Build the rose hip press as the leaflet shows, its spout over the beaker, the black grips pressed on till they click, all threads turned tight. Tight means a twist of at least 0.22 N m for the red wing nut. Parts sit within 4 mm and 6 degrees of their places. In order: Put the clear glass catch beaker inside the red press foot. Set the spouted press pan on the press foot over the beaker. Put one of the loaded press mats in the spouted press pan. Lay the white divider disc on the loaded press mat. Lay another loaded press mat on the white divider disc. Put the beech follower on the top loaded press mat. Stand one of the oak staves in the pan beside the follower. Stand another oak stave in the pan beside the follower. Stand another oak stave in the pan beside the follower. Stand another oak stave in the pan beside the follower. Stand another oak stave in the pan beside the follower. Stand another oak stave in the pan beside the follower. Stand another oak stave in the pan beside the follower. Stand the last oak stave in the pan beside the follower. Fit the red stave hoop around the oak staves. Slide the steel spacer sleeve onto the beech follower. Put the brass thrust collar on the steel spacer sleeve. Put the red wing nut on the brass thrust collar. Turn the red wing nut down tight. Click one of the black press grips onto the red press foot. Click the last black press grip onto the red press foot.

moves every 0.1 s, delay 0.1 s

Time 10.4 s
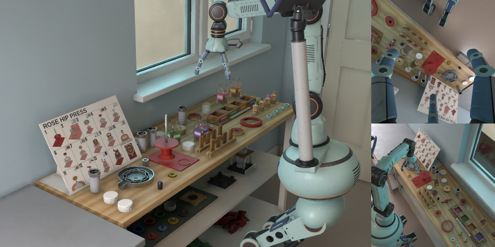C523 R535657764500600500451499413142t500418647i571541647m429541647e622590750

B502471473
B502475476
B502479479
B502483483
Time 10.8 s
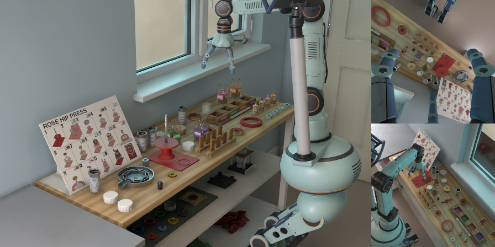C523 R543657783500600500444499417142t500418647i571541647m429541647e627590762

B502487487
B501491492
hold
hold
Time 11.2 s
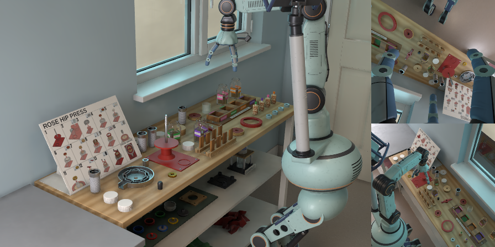C523 R547657792500600500440499420142t500418647i571541647m429541647e630590767

hold
hold
hold
hold
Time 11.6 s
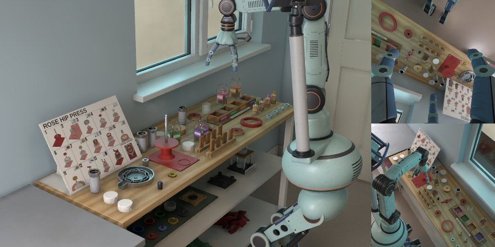C523 R547657791500600500440500420142t500418647i571541647m429541647e630590767

hold
R498509512t500503500i497498500m503498500
R496520526500501500500t500512500i490494500m510494500
R495528538i490494500m510494500
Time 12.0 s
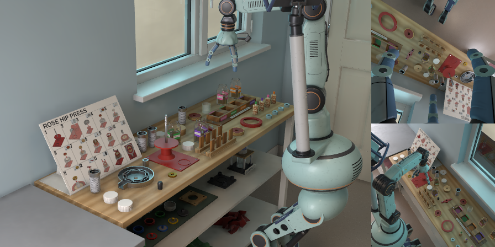C523 R546659794500600500440500420142t500419647i570540647m430540647e629590768

R494534546500501500500t500510499i491495499m509495499
R494537549500502500500t500507499i491495499m509495499
R494538550501502500500t500506500i490495500m510495500
R493538551t500505500i489494500m511494500
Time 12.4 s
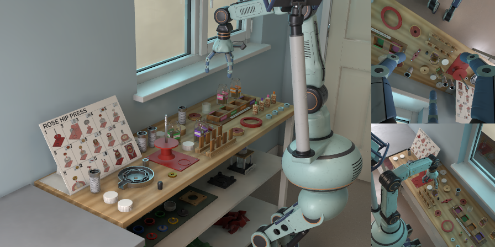C523 R544673812500600499438499421117t500433646i557533647m443533647e619592772

R493537551501501500500t500506500i489494500m511494500
R493537550501502500500t500507500i490494500m510494500
R493538551t500508500i490494500m510494500
R493538551501502501500t500509500i490494500m510494500
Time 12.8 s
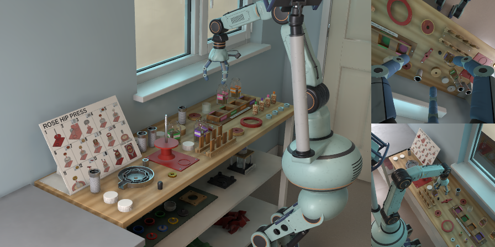C523 R541690835500600499437499423093t500440646i545526646m455526646e605598784

R493538550t500509500i496497500m504497500
R493538550501501500500t500509500i496497500m504497500
R493538551501502500500t500511500i497498500m503498500
R493538552t500504500i493496499m507496499
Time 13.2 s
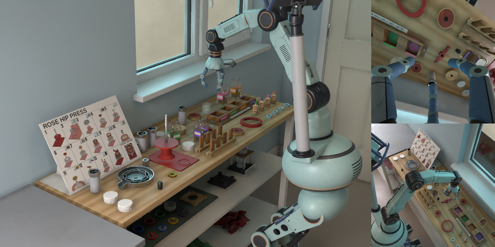C523 R538706857500600499435499424074t500451646i537521647m463521647e594610801

R493538551t500518497i475486492m525486492
R493539551501502500500t500503499i496498499m504498499
R493538550t500518496i484491494m516491494
R493537549502502501500t500496502i513507504m487507504
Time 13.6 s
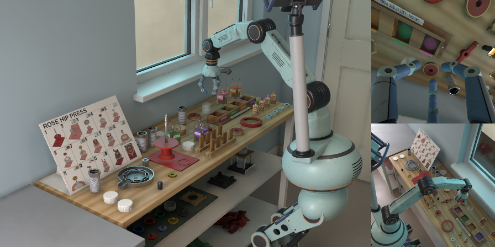C523 R535723879501600499433499426040t500465645i521512643m479512643e586628818

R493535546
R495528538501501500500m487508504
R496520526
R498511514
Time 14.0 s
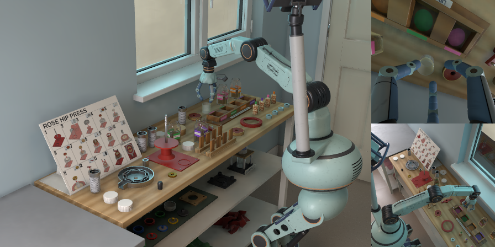C523 R533737897500600499432500427055t500463647i531517646m469517646e582653831

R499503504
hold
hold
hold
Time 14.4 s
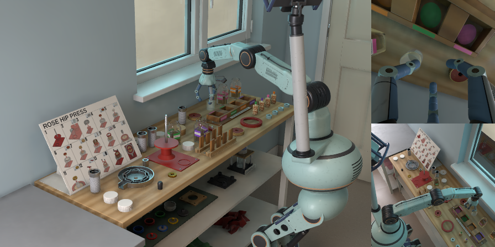C523 R532741902500600500432500427061t500461647i534519647m467520647e582660834

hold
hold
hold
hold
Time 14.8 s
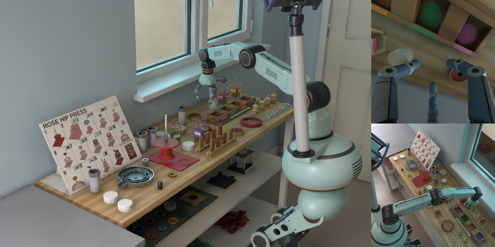C523 R532740902500600500432500427061t500461647i534519647m467520647e582660833

R503499506502514503500t500503499i497498499m503498499
R506497511503528506500t500510498i489494497m511493497
R508496513503533507500t500505499i494497499m506496499
R507496513503533507500t500511497i487493496m513492496
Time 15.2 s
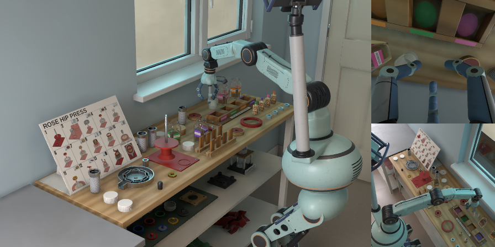C523 R533740905495600503415497448049t500467646i528516645m472516645e584657834

R507497513502533508500t500496501i504503502m495503502
R507498513501532509500m494504502
R511498518500526507500
R513498523500518505500
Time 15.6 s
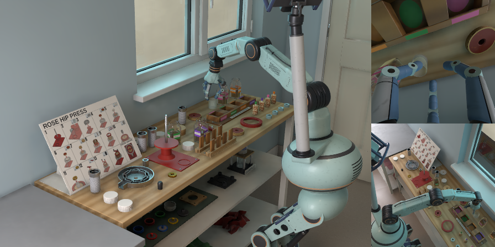C523 R536738912486599510401487495051t500466646i529517647m471517646e588651834

R511504522500509503500
R509508517
R505506509
R502502503501500500500
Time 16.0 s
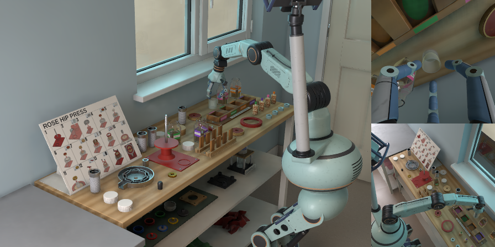C523 R541740920484598511402483507055t500464647i531518647m469518647e591657839

hold
hold
R499512500
R498524501
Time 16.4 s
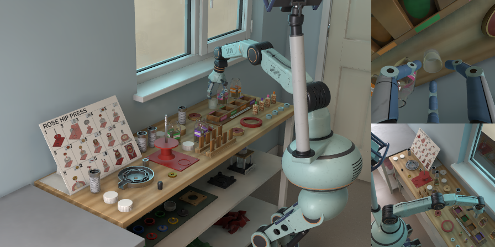C523 R541741921484598512402483507055t500464647i531518647m469518647e591657839

R498527501
R499521500
R500512500
R501504500
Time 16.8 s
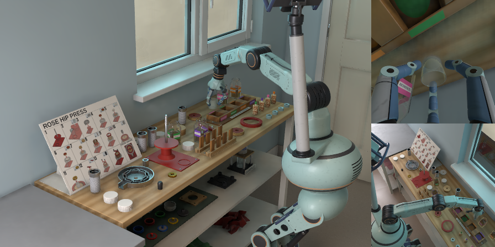C523 R541751921484598512402483507055t500464647i531518647m469518647e590663840

hold
R500500500
Rt500505500i495497500m505497500
hold
Rt500505500i495497500
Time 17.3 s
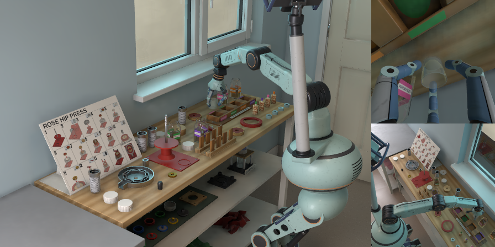C523 R541752921484598512402483507055t500464647i531518647m469518647e590664840

Rt500505500i495497500m505497500
Rt500501500i499499500m501499500
Rt500503499i494497498m505497498
R500500500t500507497i490494496m509495496
Rt500509497i488493495m512493495
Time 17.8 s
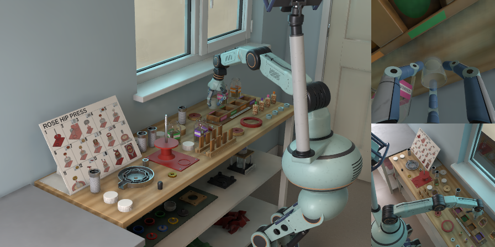C523 R541751921484598512402483507045t500469647i526515648m473515647e590664840

R500498500
R500488499500499500500m510494496
R499476494500498500500
R495468480500495500500
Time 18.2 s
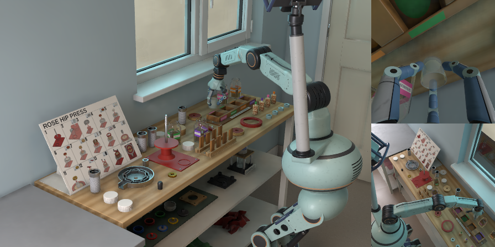C523 R541749921484598512402483506043t500470646i525515647m475515646e590662840

R491467464499491500500
R488473451499488500500
R487481445500487500500
R486485441500487500500
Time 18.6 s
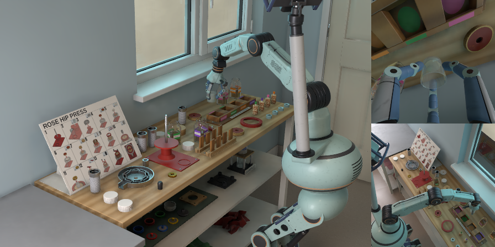C523 R537737906482598510402483494043t500470646i525515647m475514646e590642831

R486487441499487499500
R486488441499487499500
R486489441499487500500
R486489441499487500500
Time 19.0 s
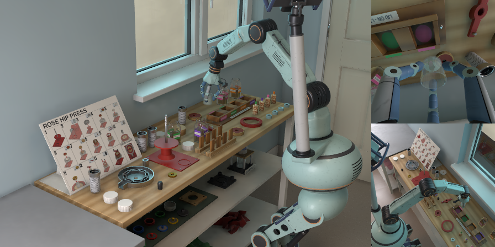C523 R532731883481598507404483477043t500470646i525515647m475514646e589624816

R486488441499487500500
R486488442499487500500
R486488442499486500500
R486488441499486500500
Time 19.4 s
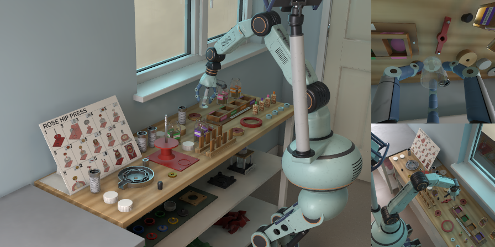C523 R526726857480598504411483458043t500470646i525515647m475514646e590613803

R486488441499487499500
R486489441499487499500
R485489442499487500500
R485488441499487500500t500509497i490493496m510494497
